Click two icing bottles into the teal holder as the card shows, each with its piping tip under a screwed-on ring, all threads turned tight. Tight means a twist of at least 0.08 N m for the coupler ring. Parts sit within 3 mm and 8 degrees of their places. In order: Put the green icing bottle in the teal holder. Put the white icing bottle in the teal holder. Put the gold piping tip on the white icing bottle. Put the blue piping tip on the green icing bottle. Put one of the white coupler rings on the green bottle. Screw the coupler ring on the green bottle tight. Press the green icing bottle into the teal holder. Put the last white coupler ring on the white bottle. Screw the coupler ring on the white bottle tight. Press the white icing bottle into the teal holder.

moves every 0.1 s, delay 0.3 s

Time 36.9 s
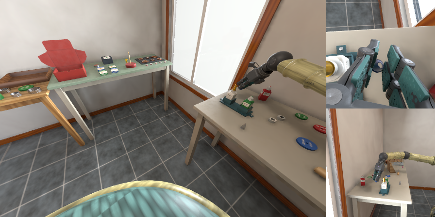C539 R634585414493583556599500513017e644549263

R495485465499518501500
R495486464499518501500
R495487463499517500500
R496491462499516500500
R495495465499514500500
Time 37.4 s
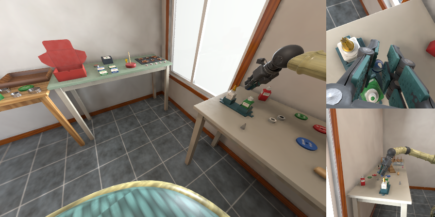C539 R632576395511583555598501480017e649534247

R497502475499508500500
R498507487499503501500
R499507495
hold
hold
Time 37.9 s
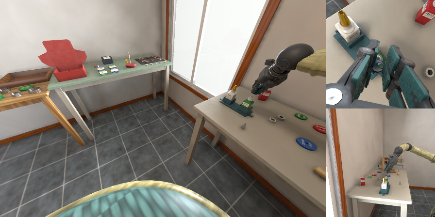C539 R630574379523583551591500458017e651522234

hold
hold
hold
R503503507
R506507513
R506511513501500499500
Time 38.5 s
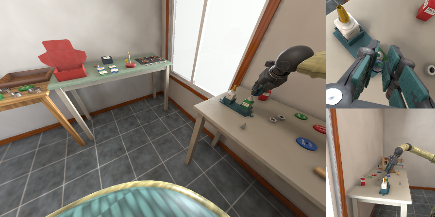C539 R629575378523583550591501458017e651523233

R504512508
R501511503
R500510501
R499509501
R500507500
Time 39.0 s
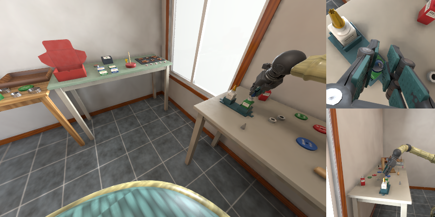C539 R632580383523583551591500458017e651525237

R500504500
R500502500500500500519
hold
hold
hold
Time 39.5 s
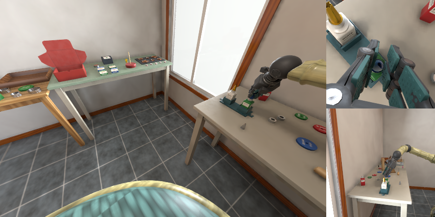C539 R632583383523583551591500458017e651527238

hold
hold
R499489500
R501477499
R508469494e501493490
R516471488499497499500
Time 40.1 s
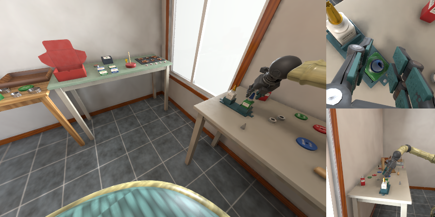C539 R632583383523583551591500458036e651527238

R522489483492486494500
R523506481485474489505
R521515484482467487500
R518516486482464488500
R516515487483462489504
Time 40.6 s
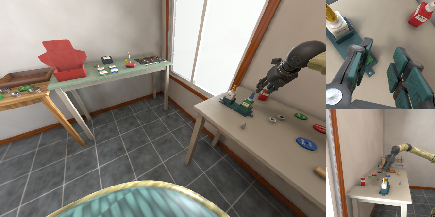C539 R639573377521585548596492471036e652524233

R514514488483461490500
R514515488483460490505
R514516489484459492500
R515516488484458494504e503516508
R515518488485457495500e503518509
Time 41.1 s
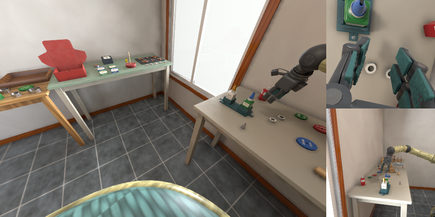C539 R648581370513594531586474543049e655529232

R514519489486456497500e504524509
R513521489486455499504e503525510
R513524489487455501500
R511524491489461502500
R507521494494478501500
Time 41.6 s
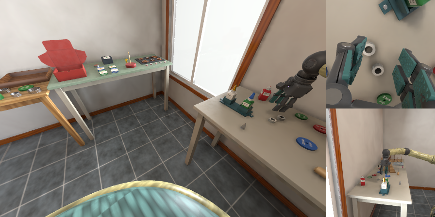C539 R656590363504599511525488596058e656539236

R503516497498492500500
hold
hold
R499499501
hold
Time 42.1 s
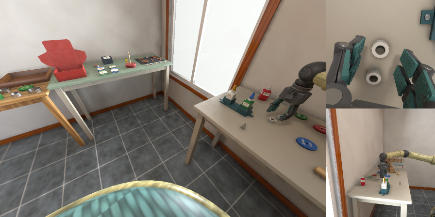C539 R660601360499600500479500598059e657547239

R500500500
R500500500500500500493
R500506500
R501515500500501500488
R501521500
R501520500
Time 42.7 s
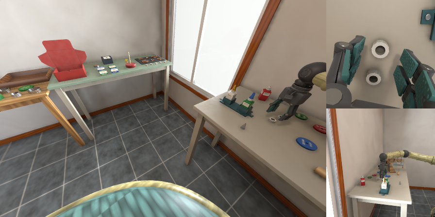C539 R660601360500600500479500598058e657547239

R500517500
R500512500
R500507500
hold
hold
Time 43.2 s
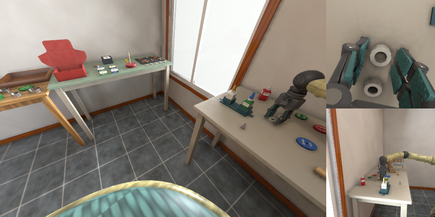C539 R661611360500600500480500598047e658551239

R500499500500500500477
hold
hold
hold
hold
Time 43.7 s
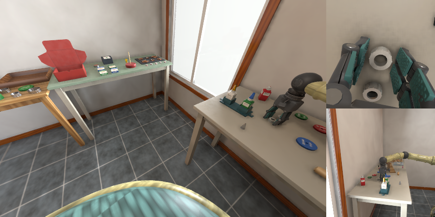C539 R661613360500600500480500598046e658552239

R500500500500500500492
hold
hold
R499489500
R499478501500499500500
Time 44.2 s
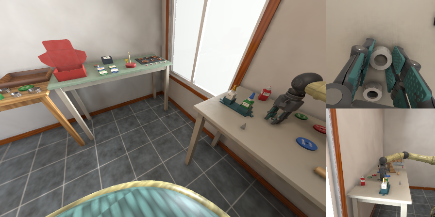C539 R661612360500600500480500598030e658552239

R497468502500496499500
R495466503500492500500
R494466503500487500500
R494469504500483500500
R493473506500482500500
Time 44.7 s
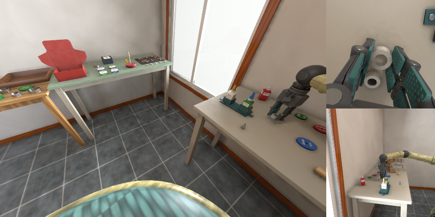C539 R660603360500600500476500597030e657548239

R491475507500482500500
R489477508500481500500
R487478509500481500500
R486480510499481500500
R485482511499481500500
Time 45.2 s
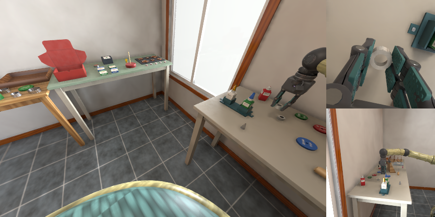C539 R657587363500600500447500585030e654542242

R483484512500482500500
R483486513501482499500
R481488514500481499500
R480490514500482500500
R479491515500482500500
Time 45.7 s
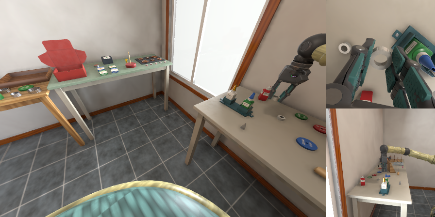C539 R649577369500600500421500561030e649537249

R479491515500482500500
R476493517500481500500
R476497518500483500500
R482504514500490500500
R490508508
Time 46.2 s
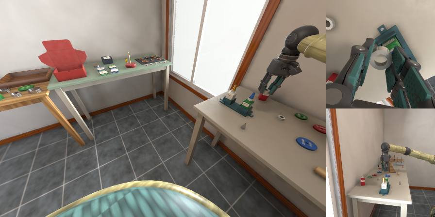C539 R638572377500600500405500530030e643535257

R496507502
R499502500
hold
hold
R500507501
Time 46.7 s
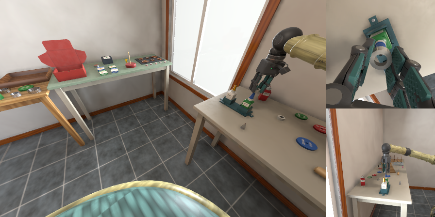C539 R631574382500600500402500518030e639536263

R500515501
R500521501
R500522500e506514499
R500518500
R500513500500499500500
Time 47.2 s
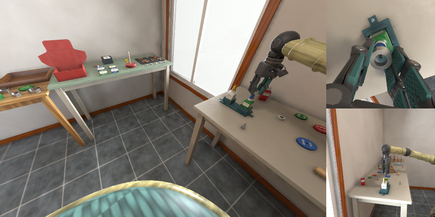C539 R631578382500600500402500518030e640538263

R499508500
R499505500
R500503500
R501501500
R501500501
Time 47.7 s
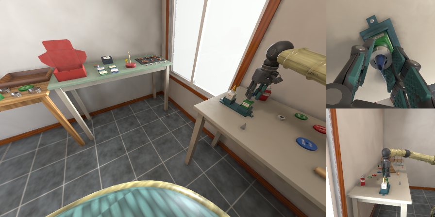C539 R631586382500600500402500517030e642543263

hold
R499500501
R499500501
R498500501
hold
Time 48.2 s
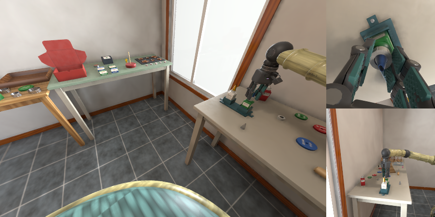C539 R632587382500600500402500517030e642543263

R499501500
R499501499
hold
R500500500
R500500500
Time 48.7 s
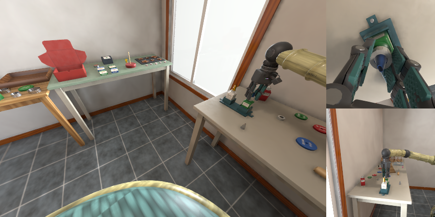C539 R631587382500600500402500517030e642543263

R500501500
hold
R500501501
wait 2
R500502500500521500500
R500502500500543500500
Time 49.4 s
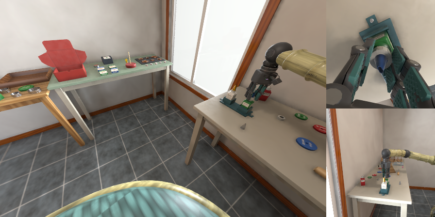C539 R631587382500600500402500517030e642544263

R500502500500551500500
R500501500500551500500
R500501500500552500500
R500501501500552500500
R499501501501551499500
